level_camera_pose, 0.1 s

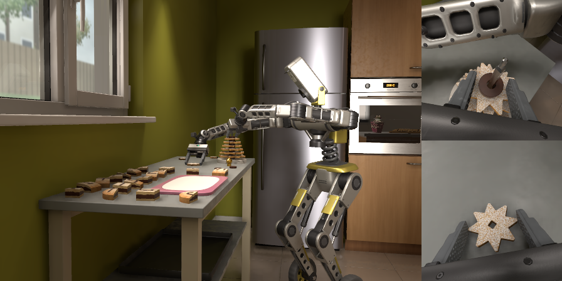R -90 236 2199, -23 64 -73, -95 0 30, 73. L 124 95 2362, -29 64 71, 93 0 38, 47. Base. Camera 1072, 0 5 100, 100 -1 0
R478559800477564427405500530073 L531524841471564571593500538047 B500500500

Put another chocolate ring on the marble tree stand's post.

R479553801479564426404500528071 L532522835469564570592500540047
